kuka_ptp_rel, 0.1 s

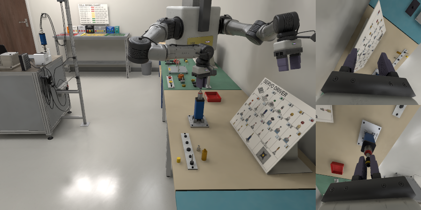R joints 79 55 -93 136 77 -87 82, 354 -205 224, 0 0 -100, -1 -100 0, 13. L joints 87 -13 -54 35 44 -90 33, 713 -75 388, 36 -3 -93, -13 -99 -2, 55. Torso joints 435. Base. Camera 1200 -978 633, -78 47 -42, 51 86 0

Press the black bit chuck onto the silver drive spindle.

R: GRIP(0.0)
